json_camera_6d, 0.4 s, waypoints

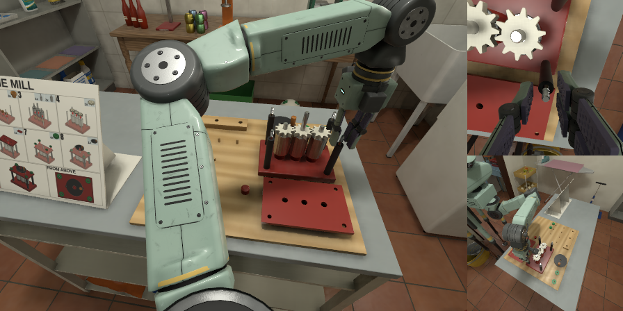R 255 -42 518, 0 71 70, 100 -3 3, 26. Base. Head -10 45. Camera 493, 0 -71 -70
{"arm": {"position": [0.255, -0.042, 0.518], "rotation": [-0.044, -0.704, 0.709, 0.999, -0.031, 0.030], "gripper": 0.026}, "base": [0.000, 0.000, 0.000], "head": [-0.168, 0.781]}

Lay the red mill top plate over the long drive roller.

{"arm": {"position": [0.255, -0.065, 0.495], "rotation": [-0.043, -0.703, 0.710, 0.999, -0.031, 0.030], "gripper": 0.034}, "base": [0.000, 0.000, 0.000], "head": [-0.168, 0.781]}
